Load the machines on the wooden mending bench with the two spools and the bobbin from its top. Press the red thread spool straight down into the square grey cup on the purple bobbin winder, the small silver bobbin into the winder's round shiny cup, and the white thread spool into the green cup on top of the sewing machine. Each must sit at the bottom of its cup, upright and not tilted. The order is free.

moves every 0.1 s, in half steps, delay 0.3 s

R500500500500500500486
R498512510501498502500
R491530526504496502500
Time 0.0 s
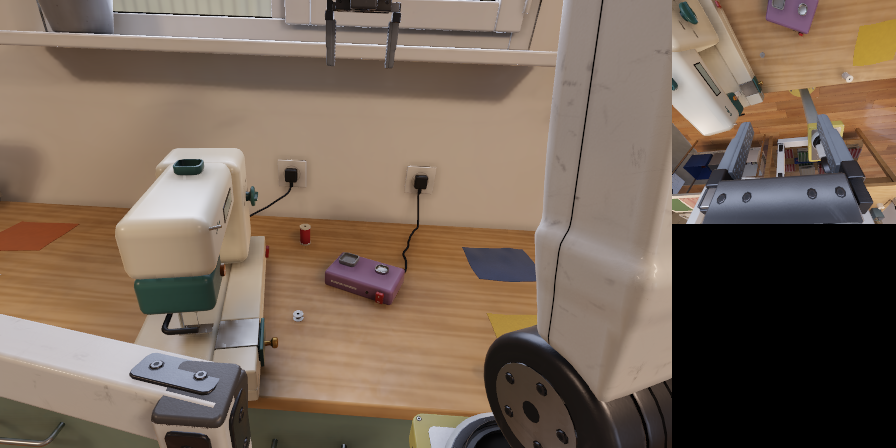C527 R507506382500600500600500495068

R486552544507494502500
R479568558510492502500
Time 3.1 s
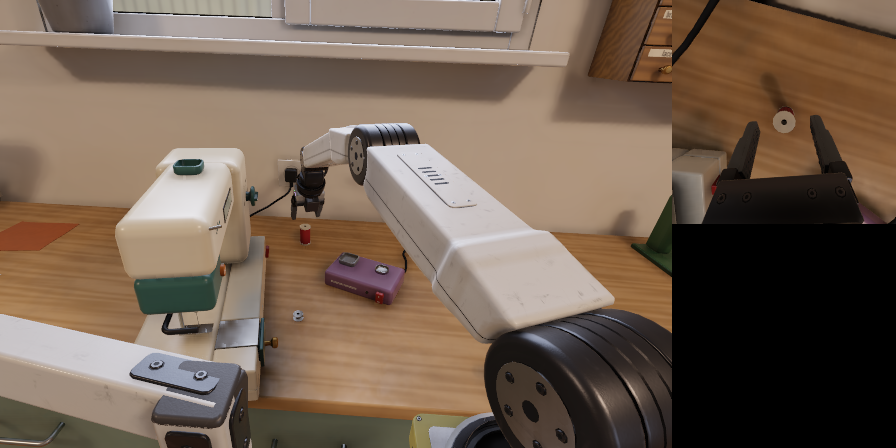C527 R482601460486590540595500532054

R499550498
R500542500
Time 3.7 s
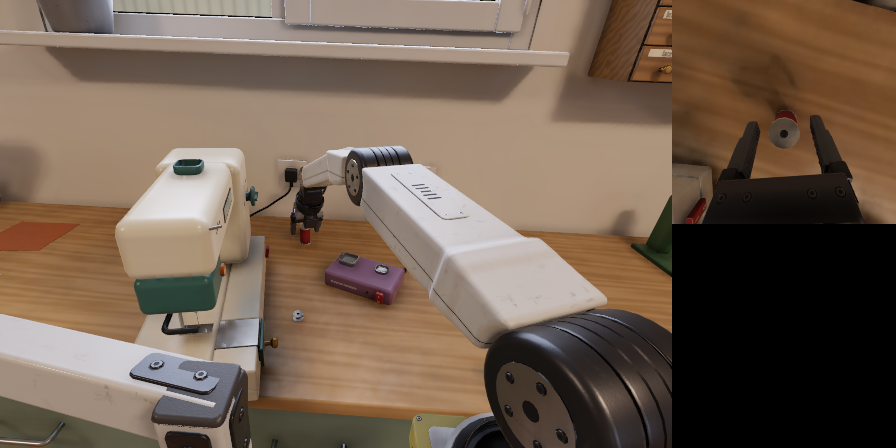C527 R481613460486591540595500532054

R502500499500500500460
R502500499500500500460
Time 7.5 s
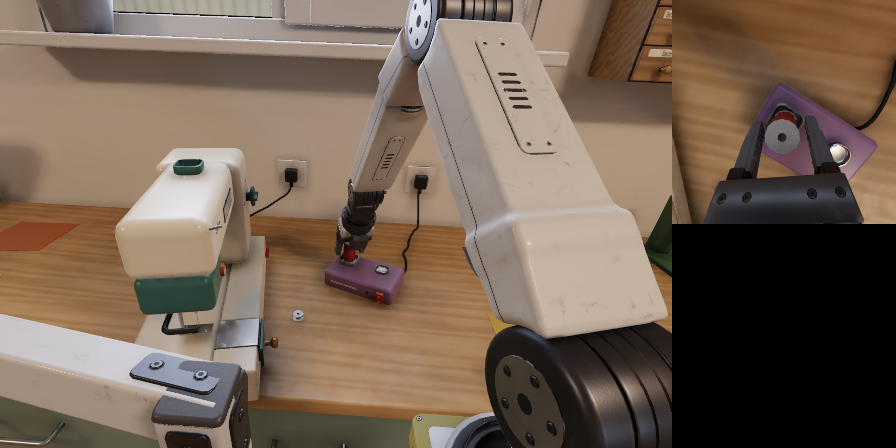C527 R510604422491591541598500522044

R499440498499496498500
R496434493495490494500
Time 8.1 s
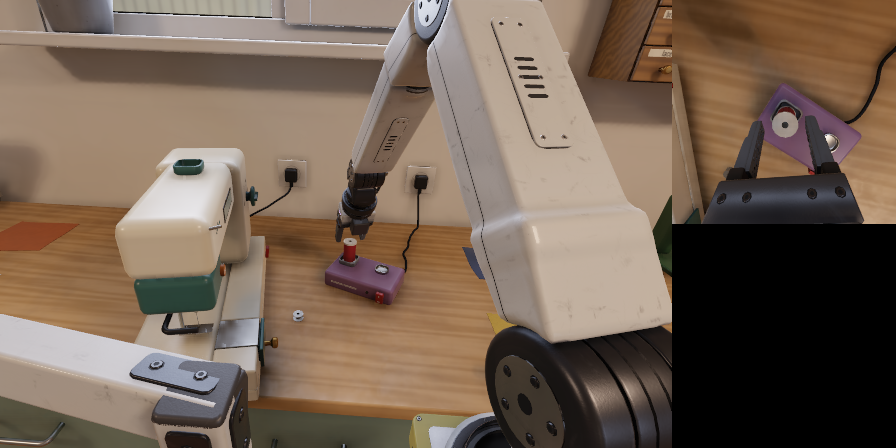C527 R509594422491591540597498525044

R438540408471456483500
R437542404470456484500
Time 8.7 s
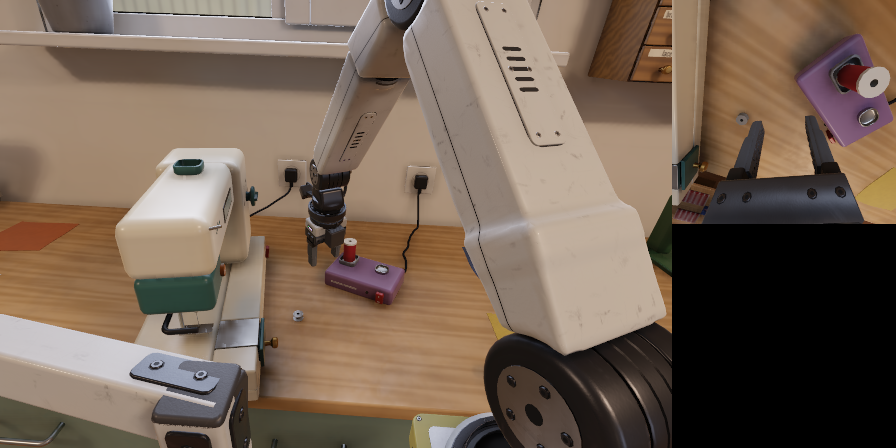C527 R494598399497599514580494560044

R486536481
R495518494
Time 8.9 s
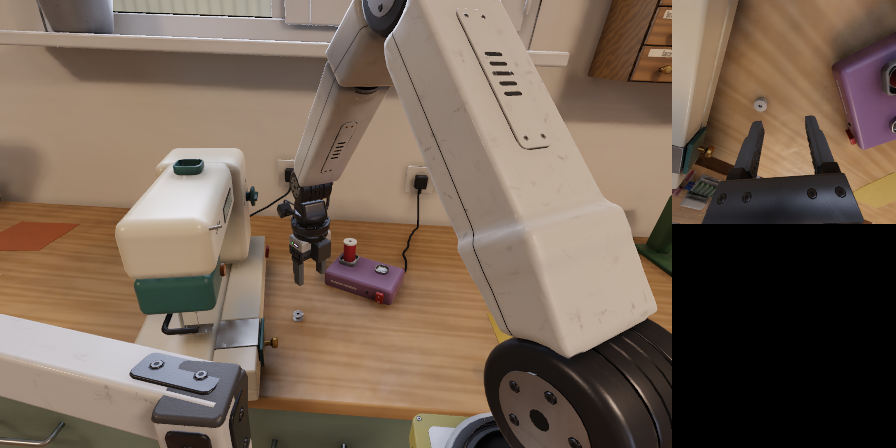C527 R488603390499600505569497572044

R500504500500500500500
hold
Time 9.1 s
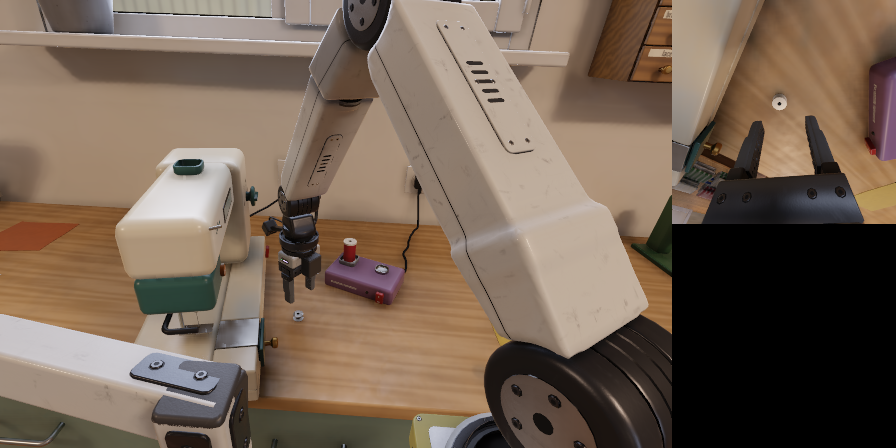C527 R485608385500600500564500577044

R500500500
R500504500
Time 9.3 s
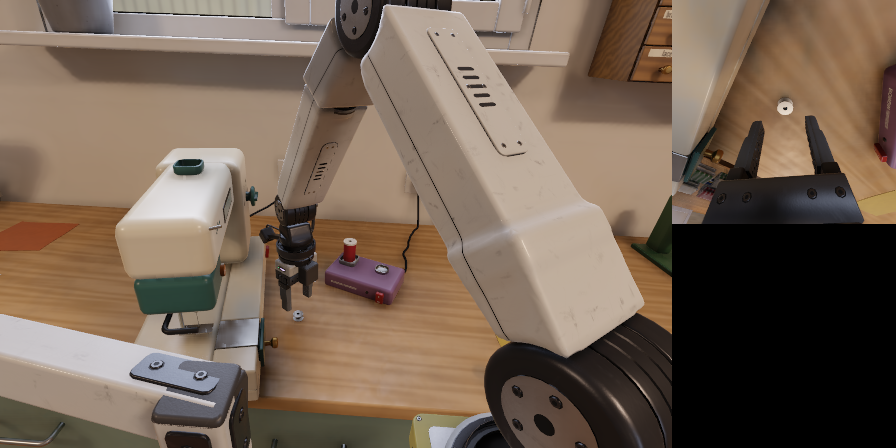C527 R484611384500600500564500577044

R501520502
R501538502
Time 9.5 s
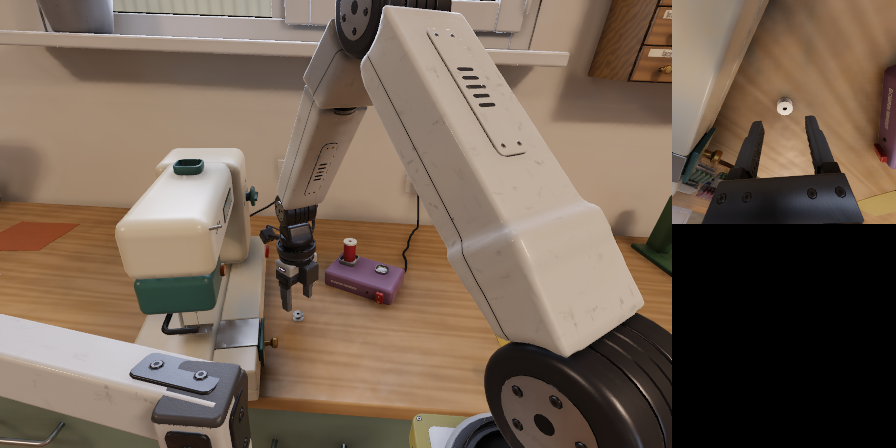C527 R484611384500600500564500577044

R501542502
R500534503
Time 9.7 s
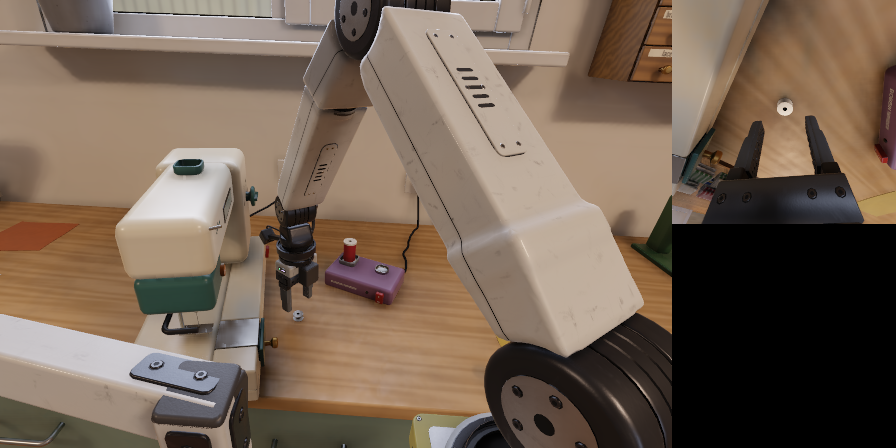C527 R484611384500600500564500577044

R501518502
R500506500
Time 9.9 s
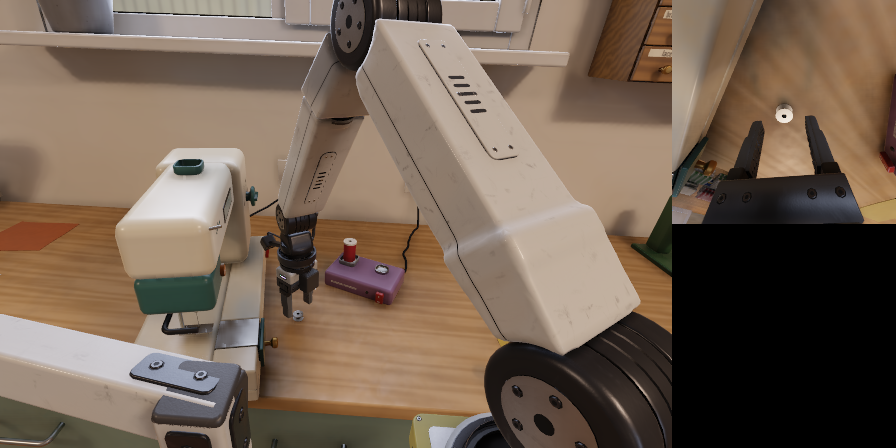C527 R484616384500600500564500577044

hold
hold
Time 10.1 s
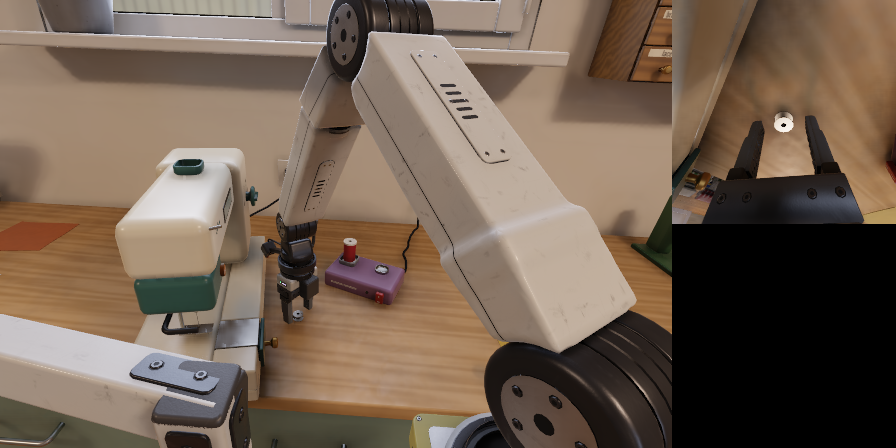C527 R484619385500600500564500577044

R500500500500500500460
R500500500500500500460
R500500500500500500469
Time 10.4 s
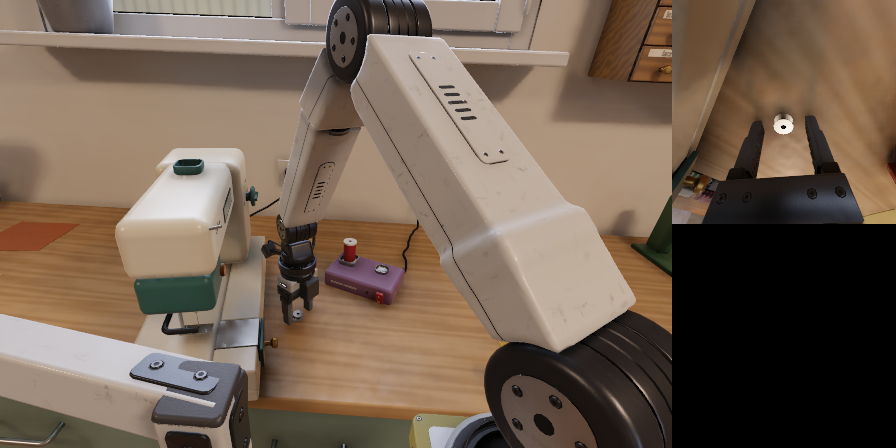C527 R484619385500600500564500577044

hold
R500488500500502500500
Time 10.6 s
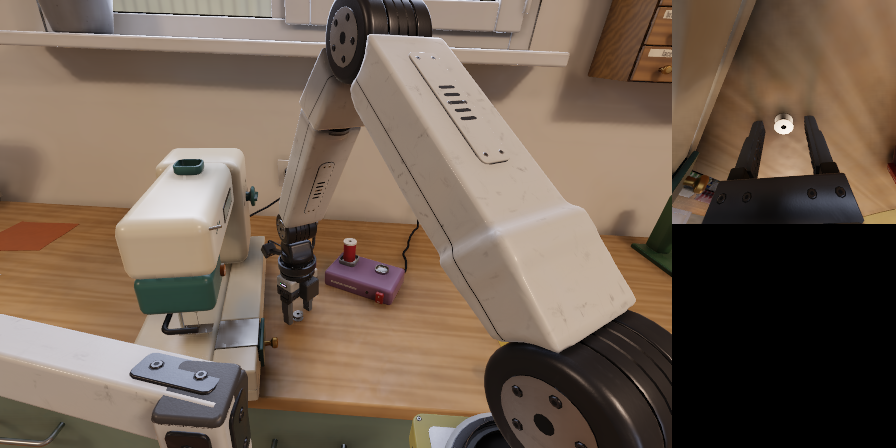C527 R484619385500600500564500577032

R501466502500508500500
R514450509500516500500
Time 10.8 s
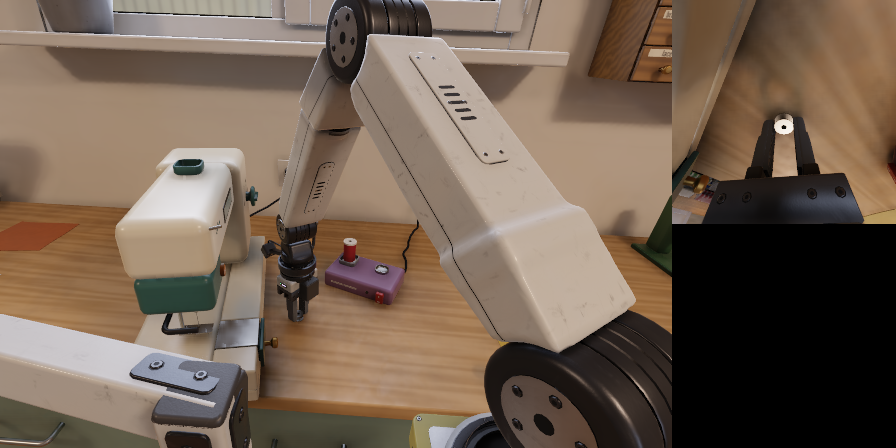C527 R484619385500600500564500577019

R533448522500524500500
R554454535500532500500
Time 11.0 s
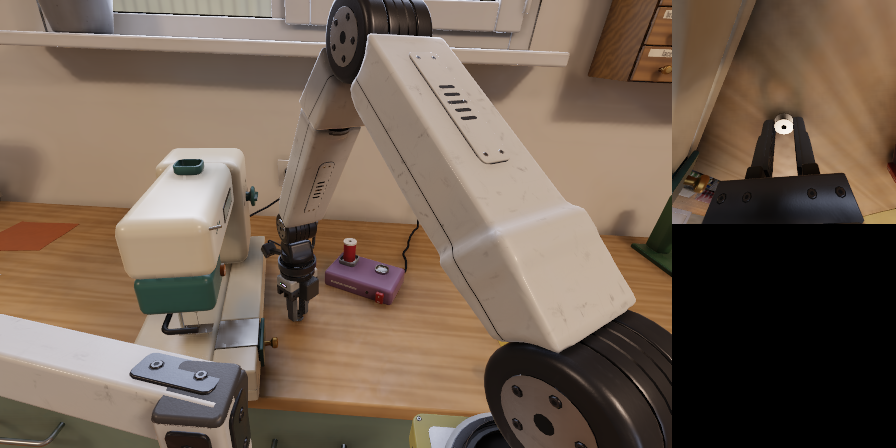C527 R484618385500600500565500576019

R572464546500540500500
R582472553500542500500
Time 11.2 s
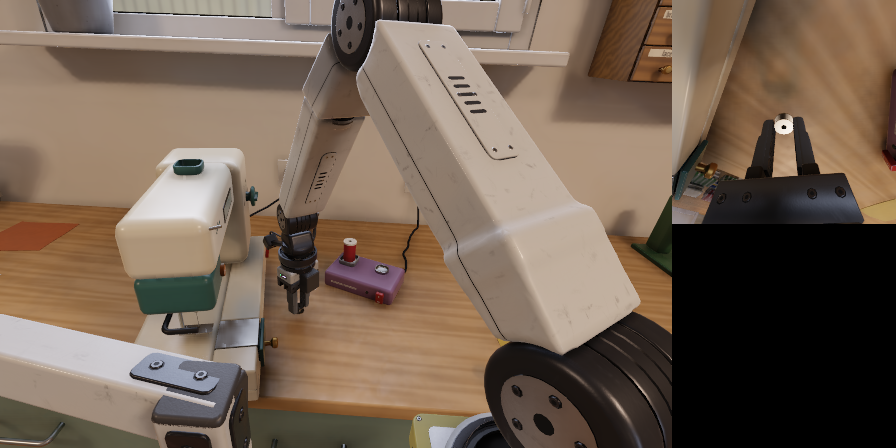C527 R485613385500600500569500573019

R584474556500542500500
R584474554499542498500
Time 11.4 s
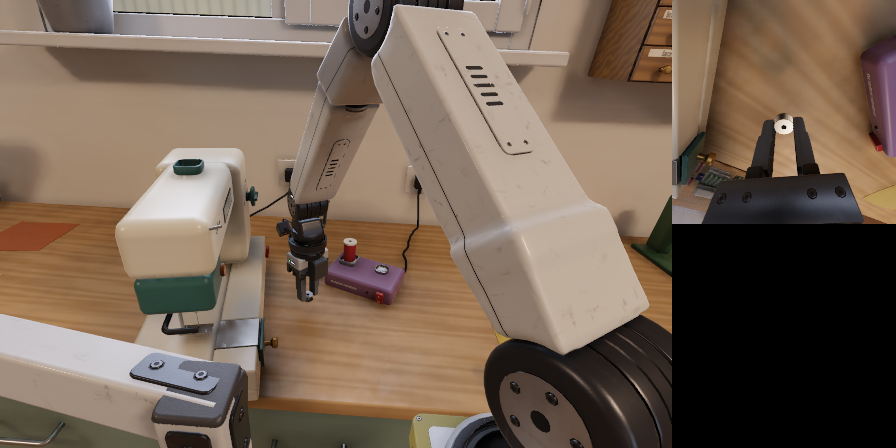C527 R490608389500600500576500565019

R584474554499542498500
R583476552500542500500
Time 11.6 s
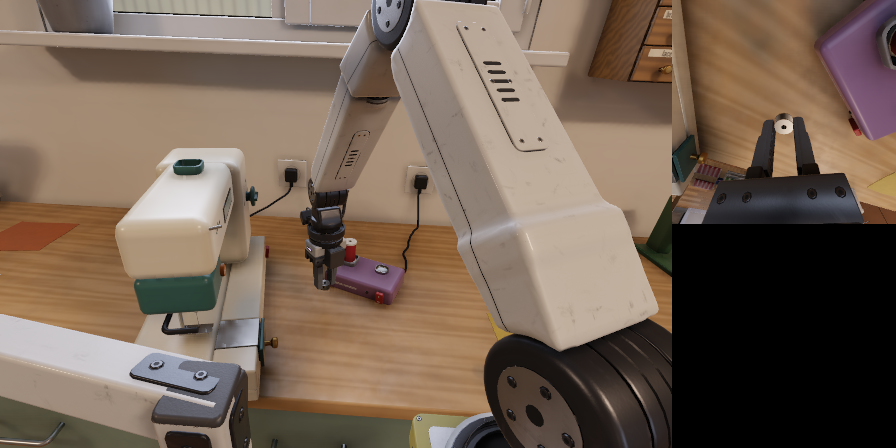C527 R499605394500600500585500552019

R580478552500540500500
R568488544500530500500
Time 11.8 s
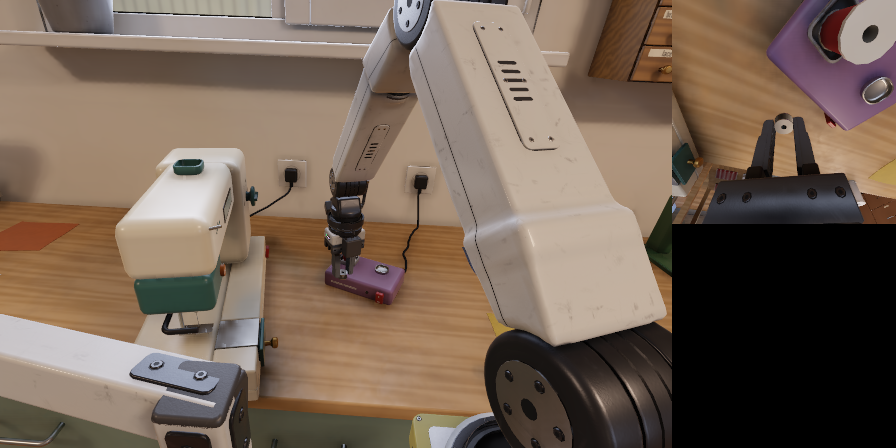C527 R508602400500600500592500539019

R549502531502518499500
R527508519
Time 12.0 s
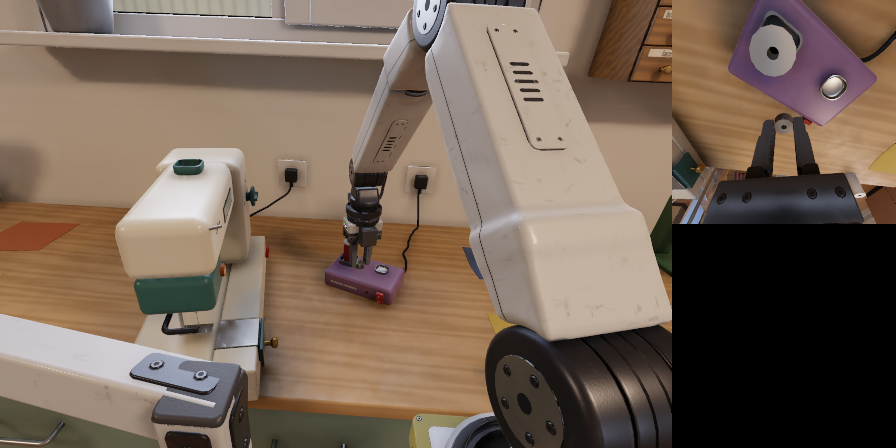C527 R517600405500600500597500524019

R511506509
R501502502
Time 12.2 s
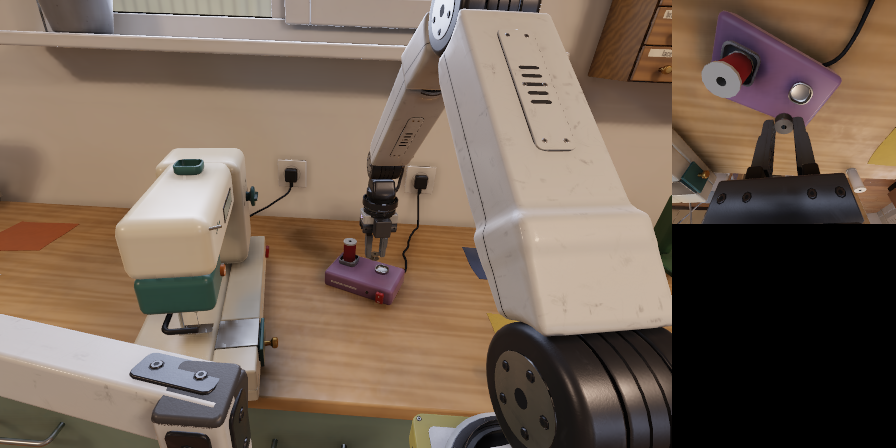C527 R524598410500600499599500512019

hold
hold
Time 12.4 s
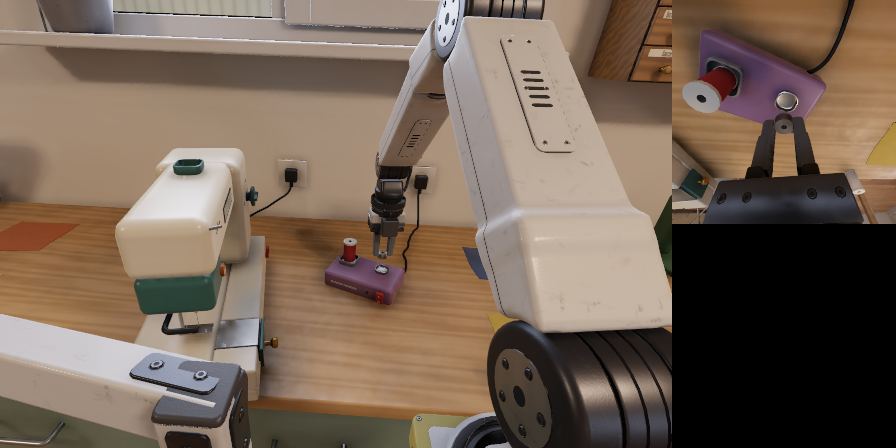C527 R528599412500600500600500509019

R500516500
R500532500
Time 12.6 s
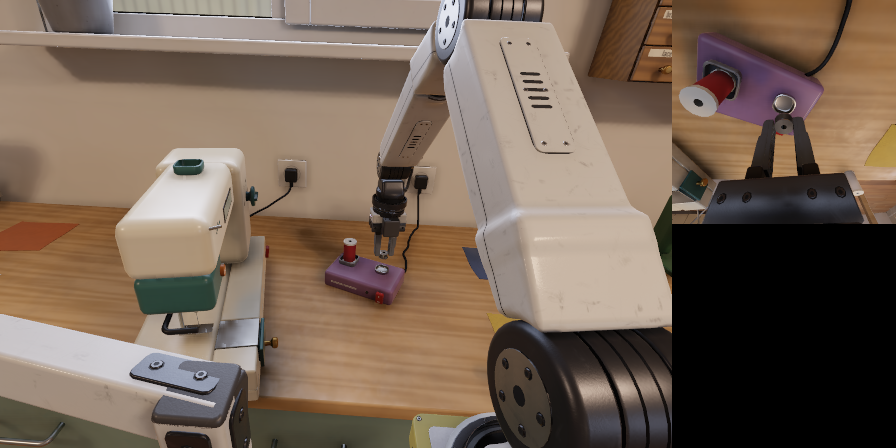C527 R528599412500600500600500509019

R500536500
R500530500
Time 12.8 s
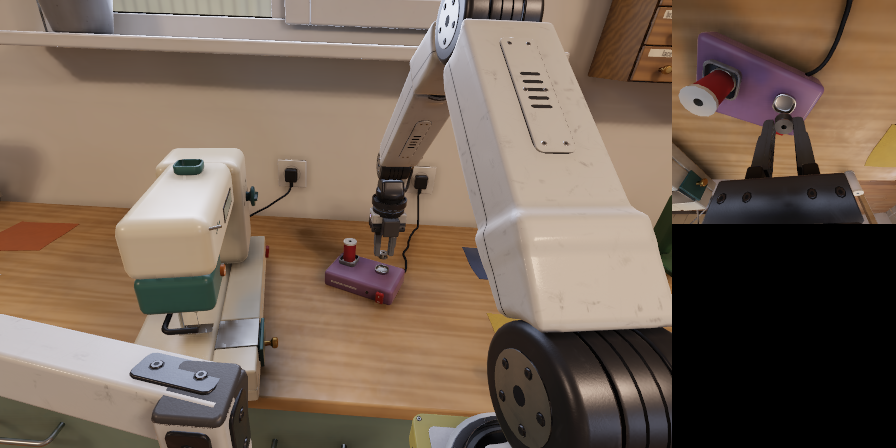C527 R528600412500600500600500509019

R500524500
R500518500
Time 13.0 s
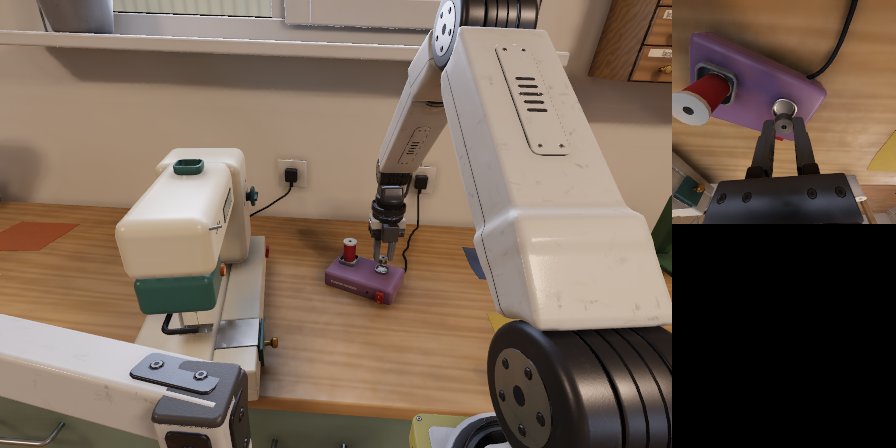C527 R528604412500600500600500509019

hold
hold
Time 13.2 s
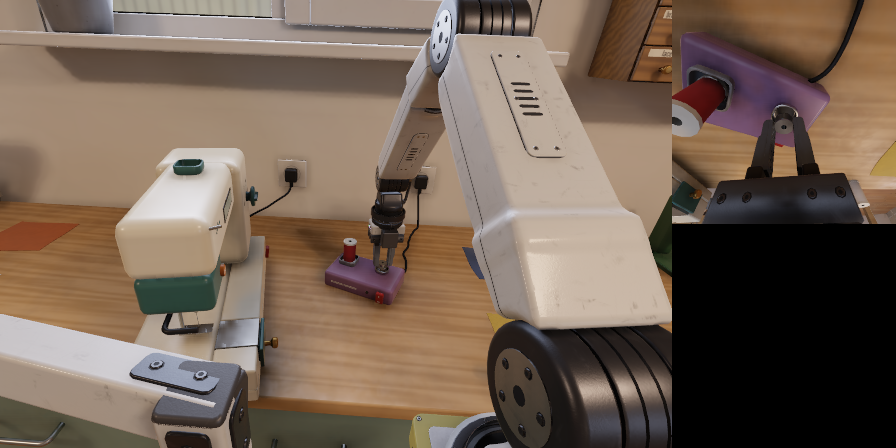C527 R528607412500600500600500509019

R500502500
hold
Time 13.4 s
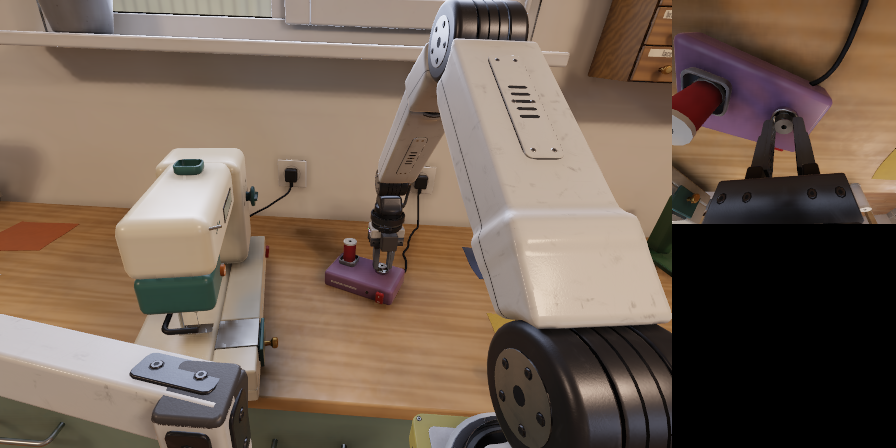C527 R528608412500600500600500509019

hold
R500502500500500500535
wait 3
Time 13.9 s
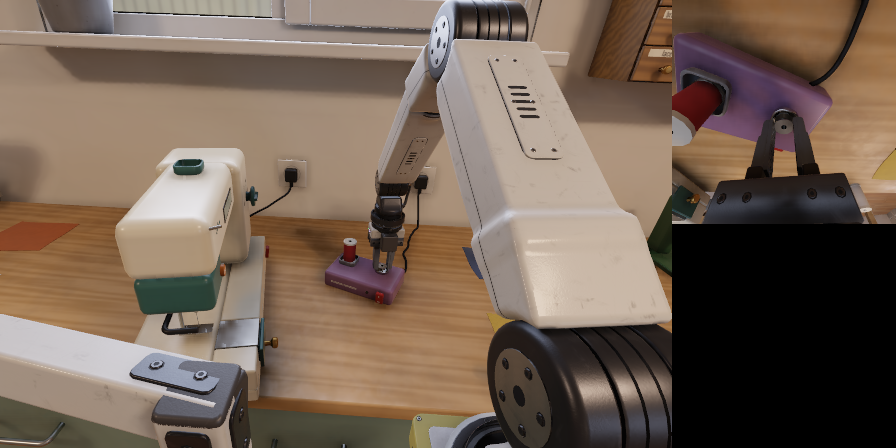C527 R528608412500600500600500509019

hold
hold
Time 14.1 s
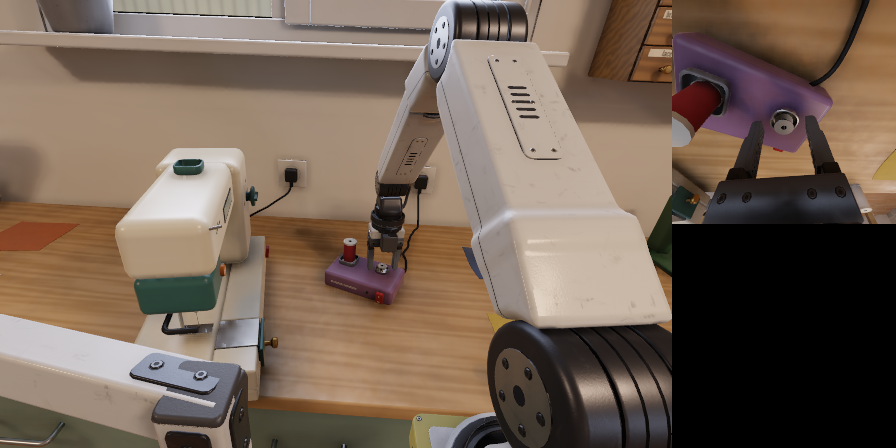C527 R528608412500600500600500509053

R500486500500502500500
R502462499500504500500
R511450485500508500500
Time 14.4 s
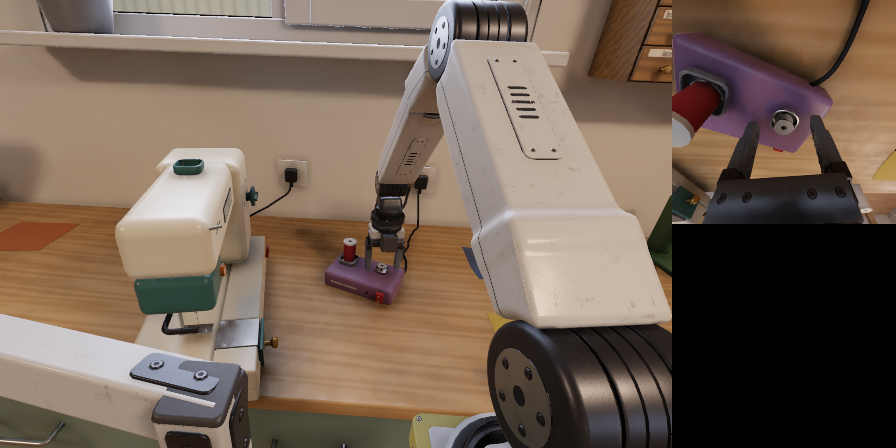C527 R528608412500600500600500509054

R525456465500514500500
R541472440500518500500
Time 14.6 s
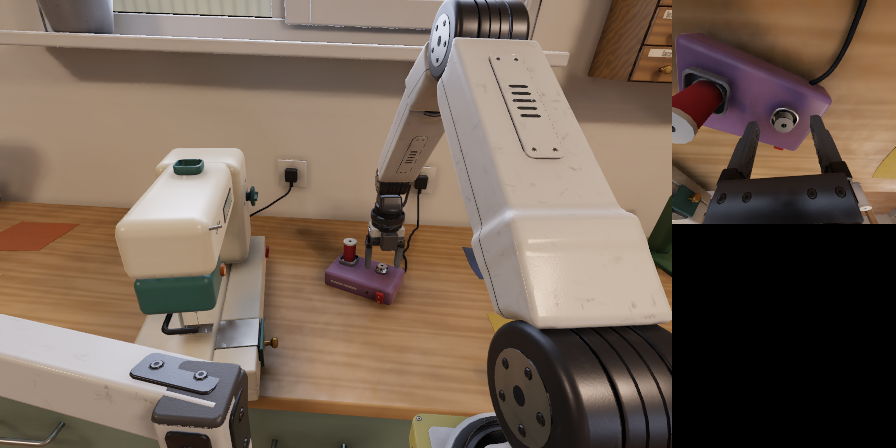C527 R528606412500600500600500508054

R553484421500522500500
R561492409498524501500
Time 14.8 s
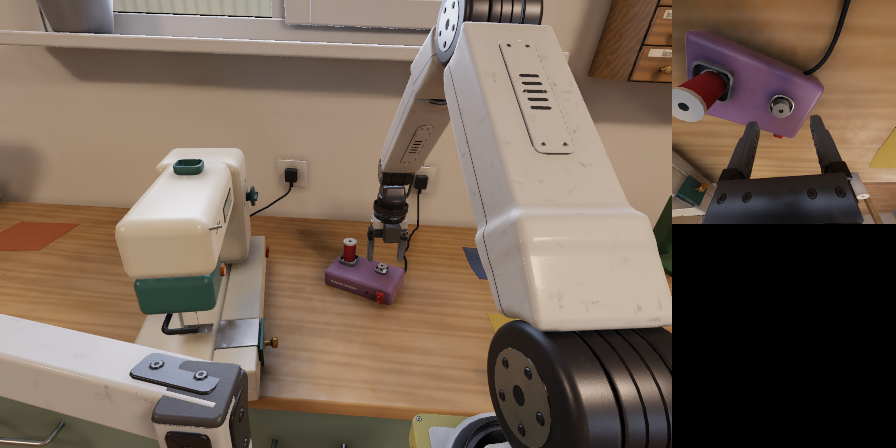C527 R529601410500600500600500505054

R564496406498524501500
R563496408500524500500
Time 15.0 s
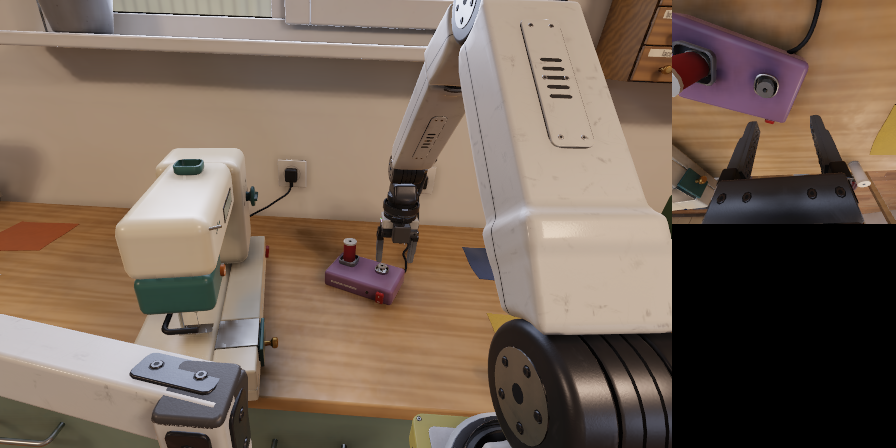C527 R534598403500600500600500498054

R561496406499524498500
R561496406499524498500
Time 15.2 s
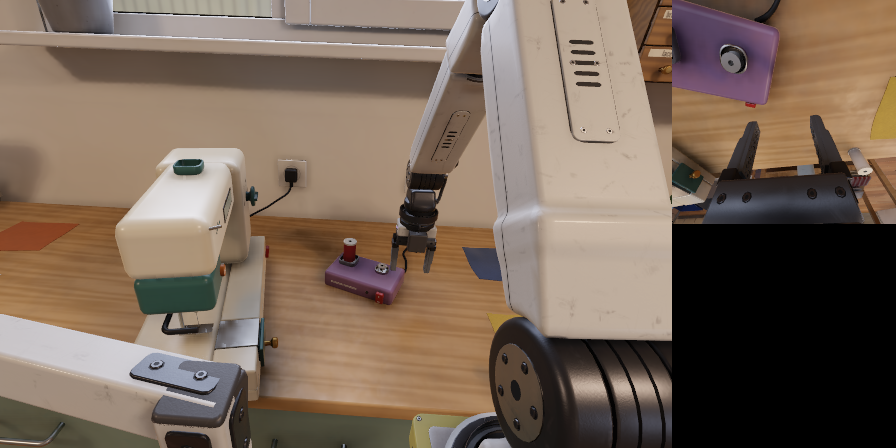C527 R540598394500600500599500489054

R563496408500524500500
R563496408500524500500
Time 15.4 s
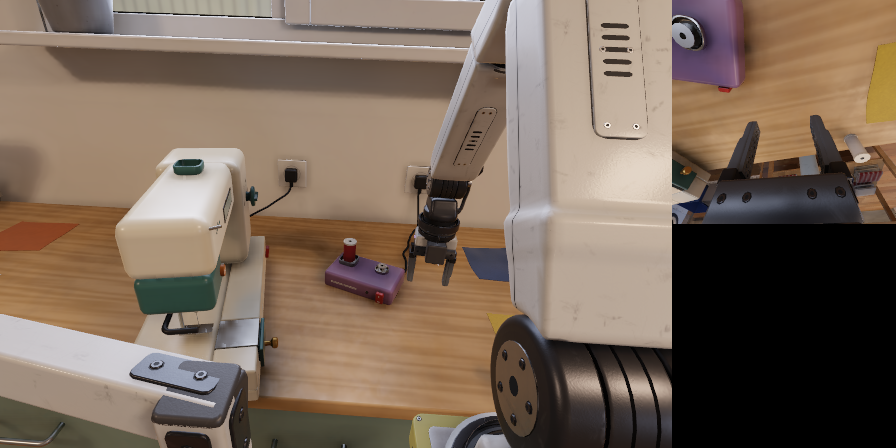C527 R547597384500600500598500481054

R564496406499524498500
R561500409499522498500
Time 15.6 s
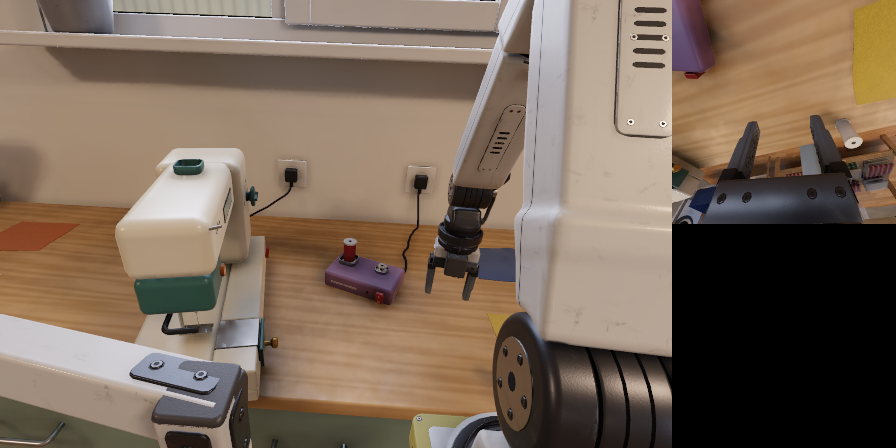C527 R553597374500600500596500472054

R559506413500522500500
R549518428500516500500
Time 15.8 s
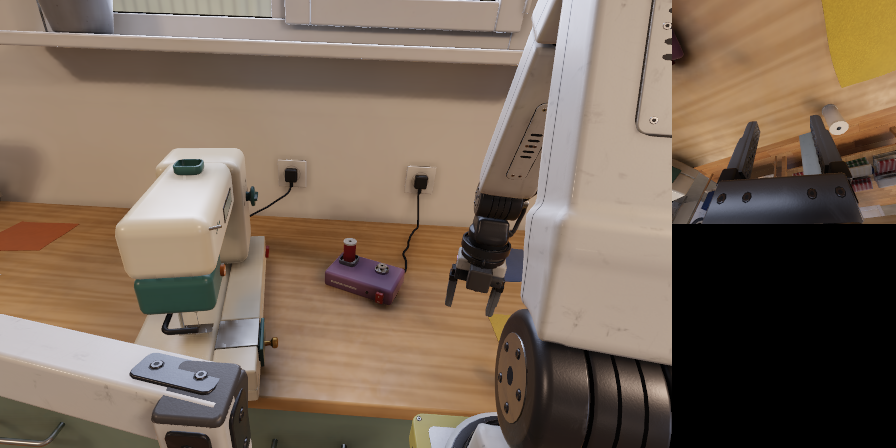C527 R560597364500600500593500464054

R531530454499508498500
R514530477
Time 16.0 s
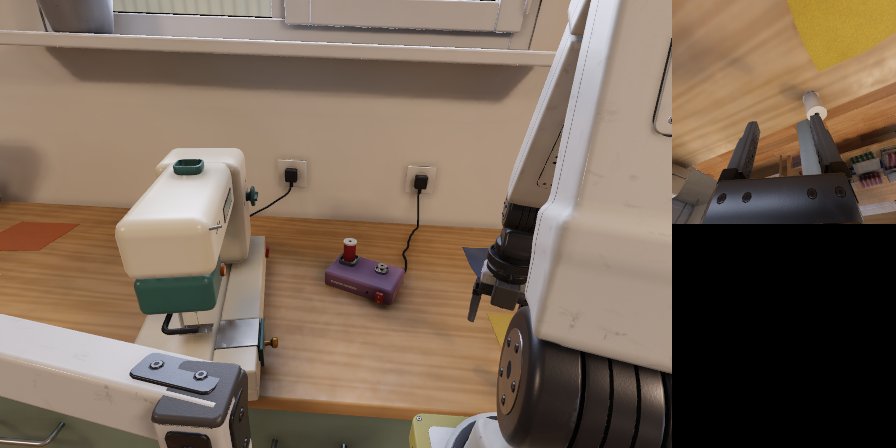C527 R566597355500600500590500456054

hold
R502504499500500500500
